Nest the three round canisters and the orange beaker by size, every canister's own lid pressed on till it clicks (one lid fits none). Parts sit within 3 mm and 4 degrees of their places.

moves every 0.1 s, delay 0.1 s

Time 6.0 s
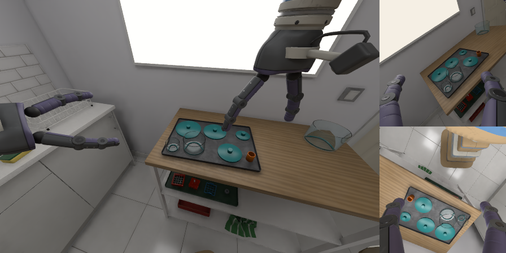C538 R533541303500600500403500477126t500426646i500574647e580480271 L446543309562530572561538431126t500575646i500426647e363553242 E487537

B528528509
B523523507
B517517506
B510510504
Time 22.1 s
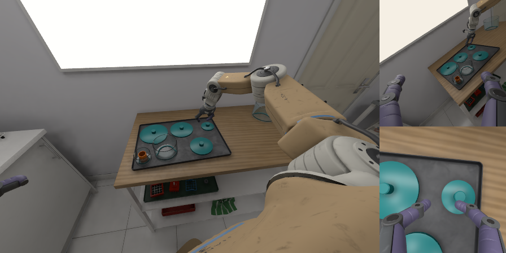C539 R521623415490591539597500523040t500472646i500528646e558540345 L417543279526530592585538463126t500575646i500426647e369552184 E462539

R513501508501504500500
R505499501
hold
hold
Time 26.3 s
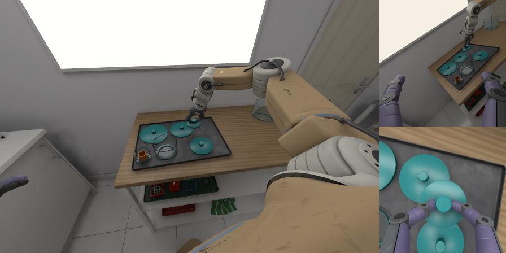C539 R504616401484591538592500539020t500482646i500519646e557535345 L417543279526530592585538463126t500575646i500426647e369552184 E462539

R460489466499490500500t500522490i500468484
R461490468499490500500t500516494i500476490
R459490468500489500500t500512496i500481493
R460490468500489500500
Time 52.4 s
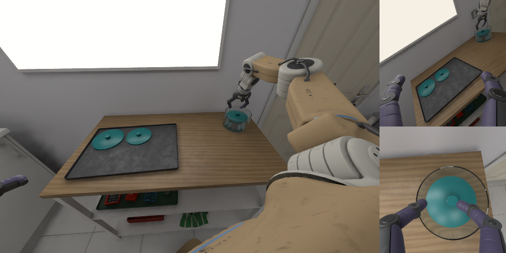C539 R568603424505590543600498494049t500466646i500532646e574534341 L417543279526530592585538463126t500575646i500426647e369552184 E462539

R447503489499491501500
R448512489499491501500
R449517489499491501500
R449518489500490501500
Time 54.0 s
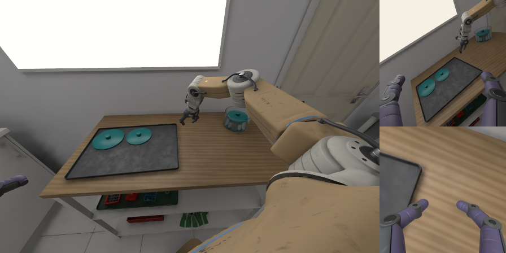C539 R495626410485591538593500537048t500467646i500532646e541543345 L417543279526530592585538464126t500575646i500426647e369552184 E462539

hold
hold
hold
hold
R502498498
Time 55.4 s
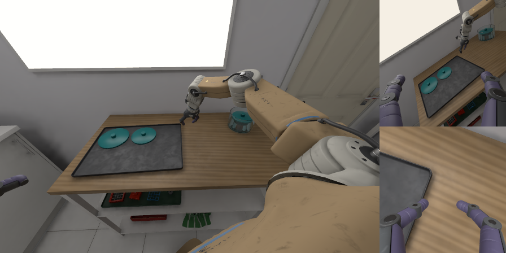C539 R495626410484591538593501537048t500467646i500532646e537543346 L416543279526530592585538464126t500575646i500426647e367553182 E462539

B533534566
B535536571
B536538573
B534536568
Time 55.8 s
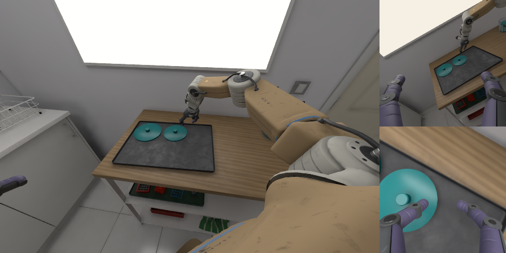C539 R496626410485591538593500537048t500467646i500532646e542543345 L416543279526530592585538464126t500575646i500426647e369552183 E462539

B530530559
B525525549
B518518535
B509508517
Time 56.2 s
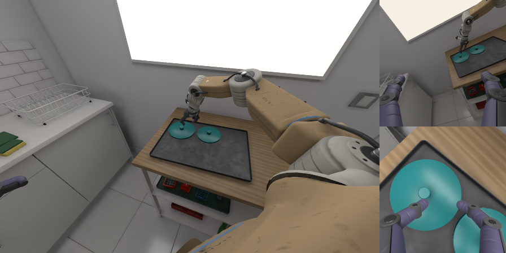C539 R496625410485591538593500537048t500467646i500532646e540543346 L417543279526530592585538463126t500575646i500426647e369552181 E462539

hold
hold
hold
hold
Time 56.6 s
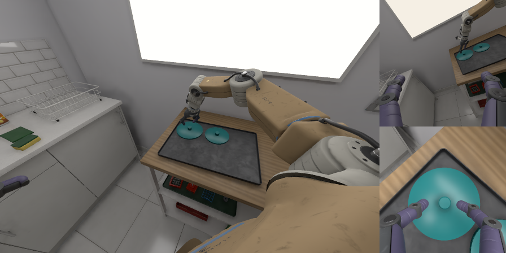C539 R497625410485591538593500537048t500467646i500532646e543543345 L418543279526530592585538463126t500575646i500426647e370552184 E462539

hold
hold
hold
R504510499t500502500i500498500
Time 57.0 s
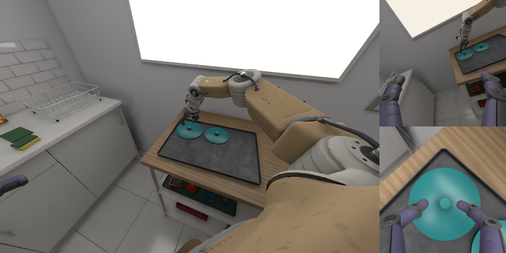C539 R496626410485591538593500537048t500467646i500532646e542543345 L417543279526530592585538463126t500575646i500426647e369552184 E462539

R505522500500499500500t500505500i500495500
R504525500
R502520499t500505500i500495500
R502511498501500500500t500504500i500495500
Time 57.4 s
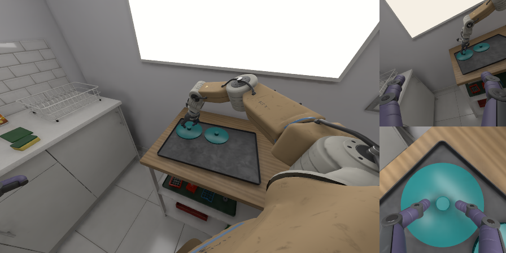C539 R497633411484591537592500538040t500471646i500528646e541548345 L417543279526530592585538463126t500575646i500426647e369552184 E462539

Rt500504500i500496500
Rt500504500i500496500
Rt500504500i500496500
Rt500504500i500496500
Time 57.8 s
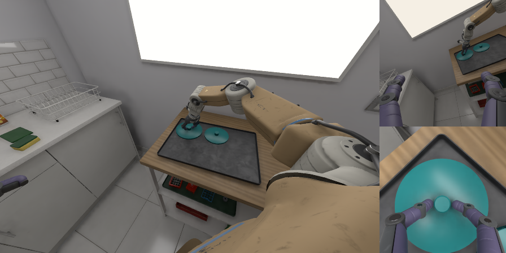C539 R497636411485591538592500538032t500475646i500524646e541550345 L417543279526530592585538463126t500575646i500426647e369552184 E462539

Rt500504500i500496500
R500498499t500504500i500496500
R499498499t500504499i500493498
Rt500515494i500477490
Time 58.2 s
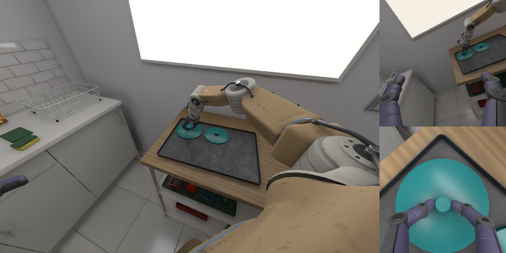C539 R497636411484591538592500538025t500479646i500520647e541550345 L417543279526530592585538463126t500575646i500426647e369552184 E462539

Rt500524488i500464480
Rt500527486i500461477
R501498498t500527486i500461478
R502491498
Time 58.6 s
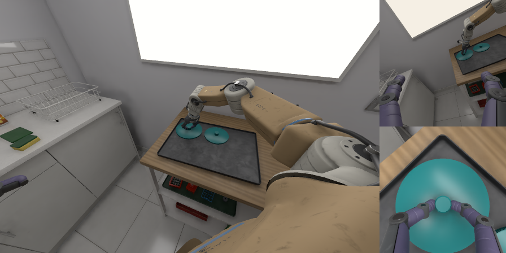C539 R497636411484591538592500538020t500482645i500518646e540550345 L417543279526530592585538463126t500575646i500426647e369552184 E462539

R504478498500501500500t500526487
R510465499500505500500
R519456500500511500500
R530456501500515500500
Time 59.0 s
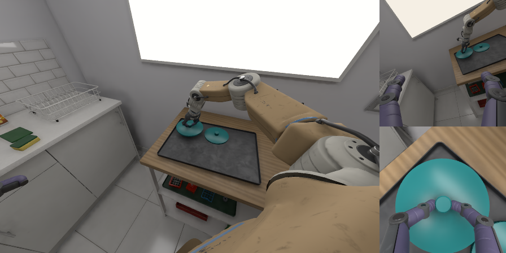C539 R498629411485591539593500535020t500482645i500519646e544545345 L417543279526530592585538463126t500575646i500426647e369552183 E462539

R538461502500517500500
R545468503499517500500
R549474504499517500500
R552478504500518500500
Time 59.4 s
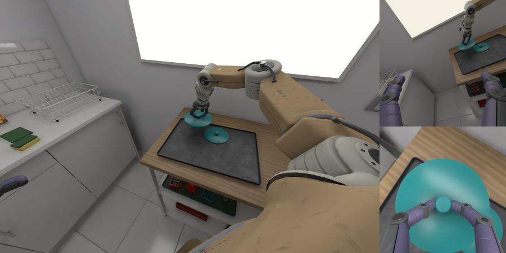C539 R513613412494591541599500513020t500482645i500519646e553536345 L417543279526530592585538463126t500575646i500426647e369552184 E462539

R552481504500517499500
R549484504500516499500
R541487502500513499500
R528490501500509499500
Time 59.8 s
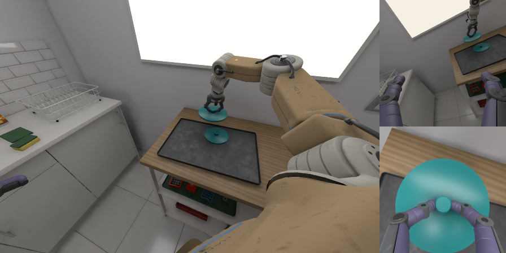C539 R535605415504591541599501489020t500482645i500519646e563533344 L417543279526530592585538463126t500575646i500426647e369552184 E462539

R513494500
hold
hold
hold
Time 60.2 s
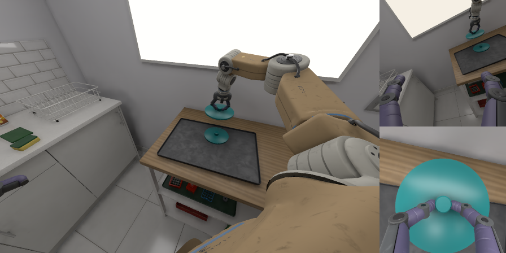C539 R542603416508591540598500481020t500482645i500519646e565532343 L417543279526530592585538463126t500575646i500426647e369552184 E462539

hold
hold
B496497496
B488490488
B479483479
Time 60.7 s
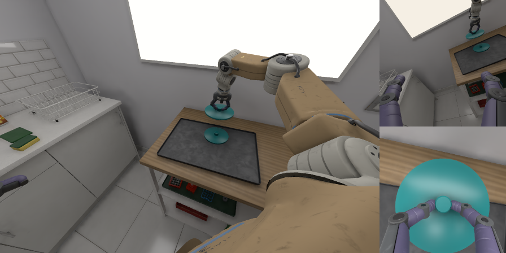C539 R542603415508591540598499481020t500482645i500519646e566532343 L417543279526530592585538463126t500575646i500426647e370552183 E462539

B471477471
B464471464
R502499498500500501500 B458467458
B455465454
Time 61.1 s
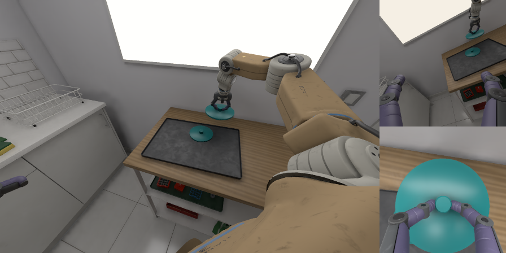C539 R543603415508591540598500481020t500482645i500519646e567532343 L417543279526530592585538463126t500575646i500426647e370552183 E462539

B454465454
B454464454
B456465456
B461469461
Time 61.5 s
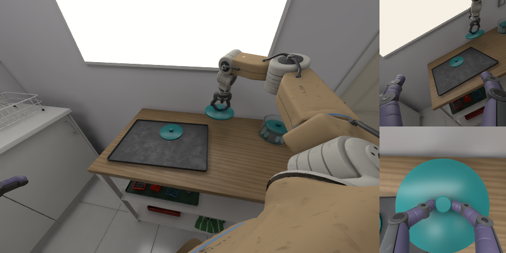C539 R542603415508591540598500481020t500482645i500519646e566532343 L417543279526530592585538463126t500575646i500426647e369552183 E462539

B466473466
B473479473
B482486482
B490492490
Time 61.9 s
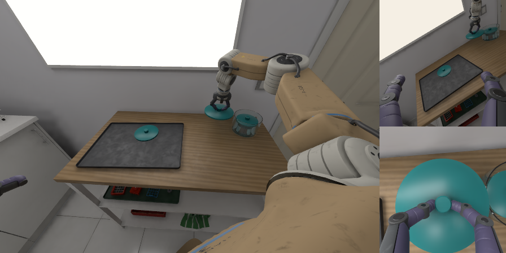C539 R541603415507591540598501481020t500482645i500519646e564532343 L416543279526530592585538464126t500575646i500426647e367553183 E462539

hold
R499498499
hold
hold
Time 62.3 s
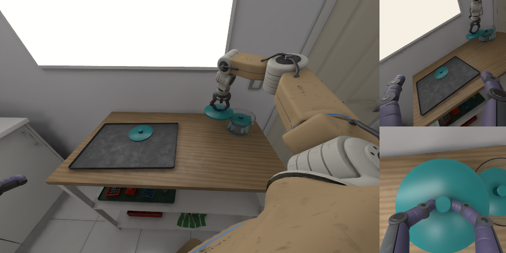C539 R541603416508591540598500481020t500482645i500519646e565532343 L416543280526530592585538464126t500575646i500426647e369553183 E462539

R512498498
R521498499
R530498500
R536498501
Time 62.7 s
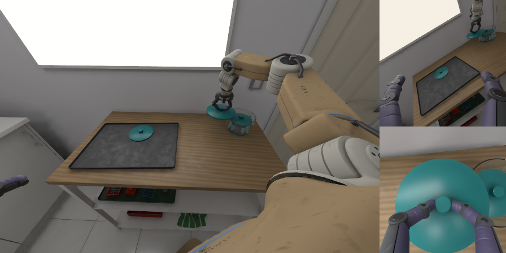C539 R546603416508591540598500481020t500482645i500519646e568532342 L417543279526530592585538463126t500575646i500426647e369552184 E462539

R538498501
R537498501
R530498501501501500500
R523498500
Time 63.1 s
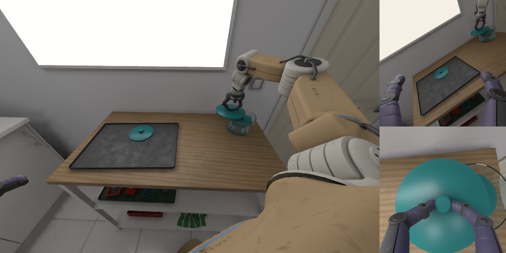C539 R559603417507591540598500481020t500482645i500519646e577534340 L417543279526530592585538463126t500575646i500426647e369552184 E462539

R512498499 L499499498
R503497498500500499500
hold
hold
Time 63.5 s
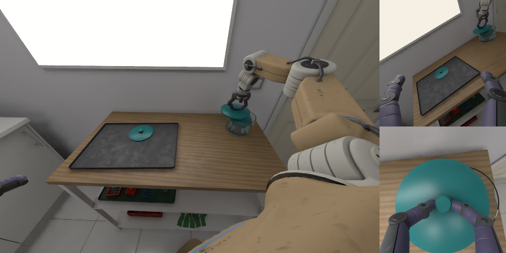C539 R567603417508591541598500480020t500482645i500519646e580534339 L416543279526530592585538463126t500575646i500426647e369552183 E462539

R500498498
hold
R501498497
R501498497
hold
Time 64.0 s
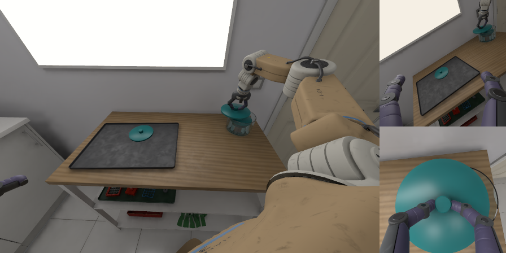C539 R567603417508591541598500480020t500482645i500519646e580534339 L416543279526530592585538463126t500575646i500426647e369552183 E462539

hold
R510500497
R520502497
R526505497
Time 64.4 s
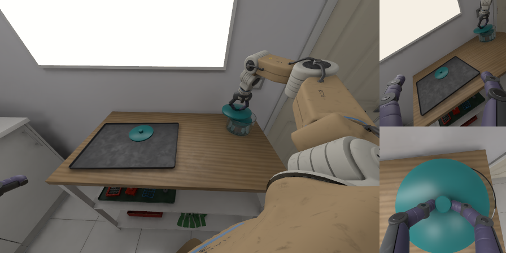C539 R571604417508591540598500480020t500482645i500519646e581535338 L416543279526530592585538463126t500575646i500426647e369552183 E462539

R525507496
R518509497500500500500
R509509498
R503507498
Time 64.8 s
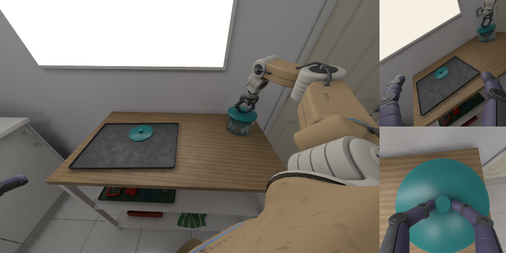C539 R579607417508591540598500480020t500482645i500519646e585537337 L416543279526530592585538463126t500575646i500426647e369552184 E462539

R500504498
R500503498 L500499498
R500502498
R500501498
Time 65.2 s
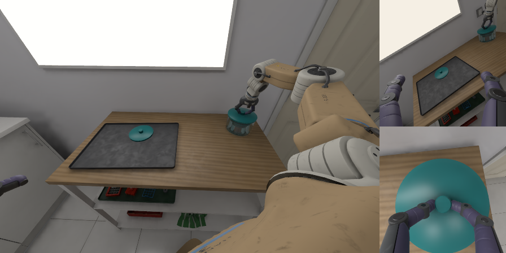C539 R580611417508591540598500480020t500482645i500519646e586538337 L416543279526530592585538463126t500575646i500426647e369553183 E462539

R500501498
R500502498
R500505498
R500507498
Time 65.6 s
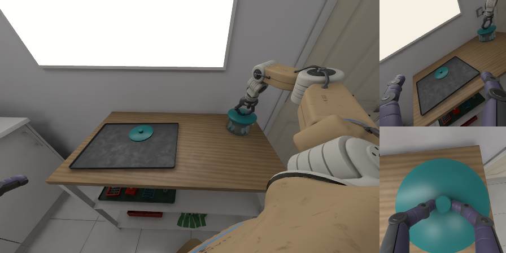C539 R580612417508591541598500480020t500482645i500519646e586539337 L416543280526530592585538463126t500575646i500426647e369553184 E462539

R500509498
R500510498
hold
hold
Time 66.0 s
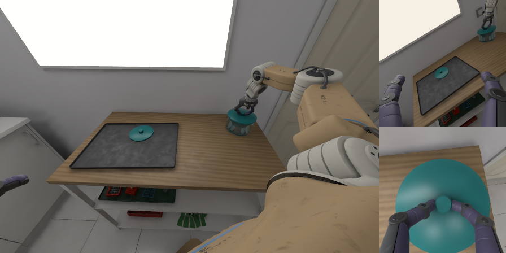C539 R580612418509591541598500480020t500483644i500519645e586539338 L416543280526530592585538464126t500575646i500426647e369553185 E462539

R501504498498500501500
R501500498497499501500
R501498498
R500496498
R500495498
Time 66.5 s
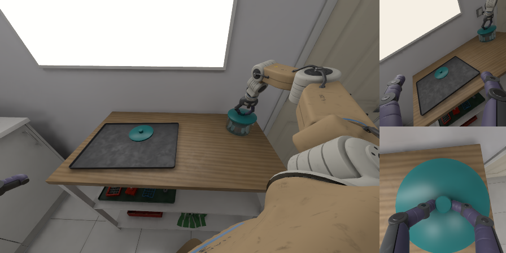C539 R580612417508592539598500481020t500482645i500519646e585539337 L416543280526530592585538463126t500575646i500426647e369553184 E462539

hold
hold
hold
R499497498501501500500t500520491i500469485
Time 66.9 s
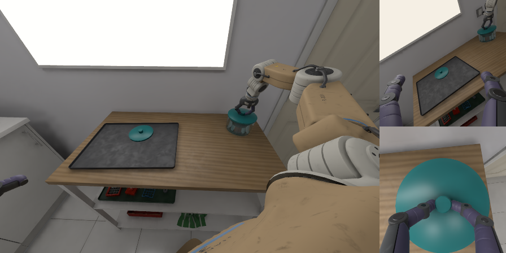C539 R580611416508592539598500481020t500482645i500519646e585539337 L416543279526530592585538463126t500575646i500426647e369552183 E462539

R499498498502501500500t500507498i500489497
Rt500499500i500501500
R500496497t500497500i500503500
R499487497t500495500i500504500
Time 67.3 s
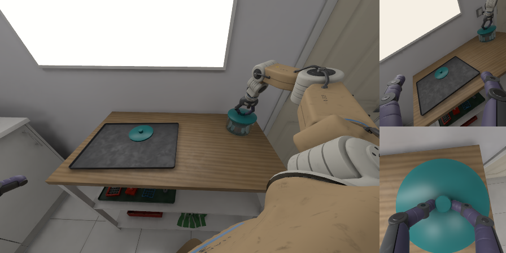C539 R580611417508591540598500480023t500481645i500520646e586539337 L416543279526530592585538463126t500575646i500426647e369553183 E462539

R497475496t500482500i500517500
R491466491500498500500t500477500i500522500
R485463484500496500500t500482500i500518500
R476467476500495500500
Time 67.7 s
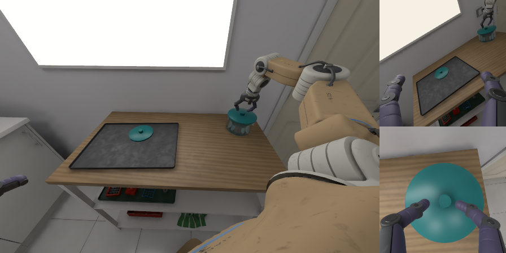C539 R578603415507591541598500481052t500465646i500534647e587536335 L416543279526530592585538463126t500575646i500426647e369553183 E462539

R469475471499494499500i500503500
R467482470499494499500e503487495
R469485472499495500500e501482495
R475488475499496500500e500483495
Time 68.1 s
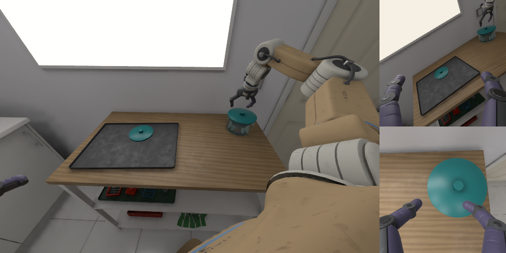C539 R568593407505591542599500488070t500456646i500543647e591532333 L416543280526530592585538463126t500575646i500426647e369553184 E462539

R482492481499497500500e497487498
R491496489e498493499
hold
hold
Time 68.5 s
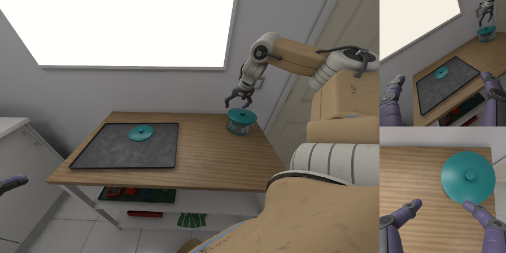C539 R558589398503591542600500493070t500456646i500543647e591527331 L416543280526530592585538463126t500575646i500426647e369552184 E462539

hold
hold
hold
hold
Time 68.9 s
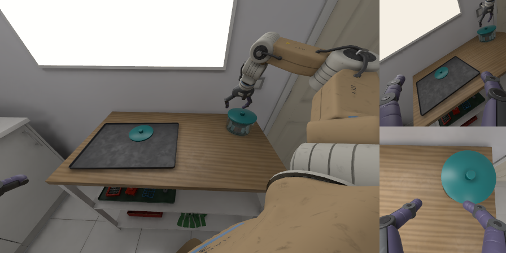C539 R558589398503591541600500493070t500456646i500543647e591527331 L416543280526530592585538463126t500575646i500426647e369552184 E462539

hold
hold
hold
hold
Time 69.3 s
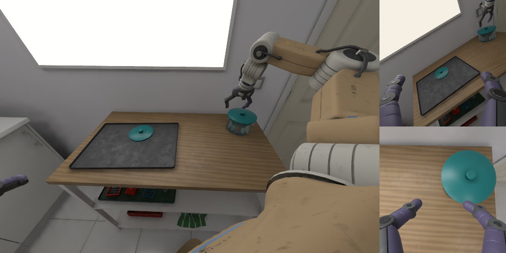C539 R558589398503591541600500493070t500456646i500543647e591527331 L416543280526530592585538463126t500575646i500426647e369552184 E462539

hold
hold
hold
hold
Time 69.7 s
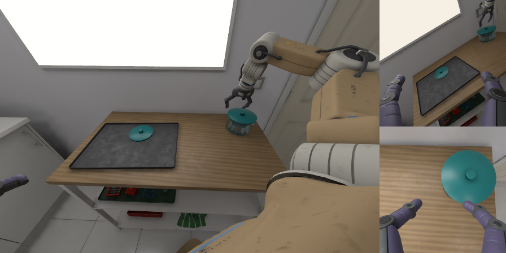C539 R558589398503591541600500493070t500456646i500543647e591527331 L416543280526530592585538463126t500575646i500426647e369552184 E462539

done
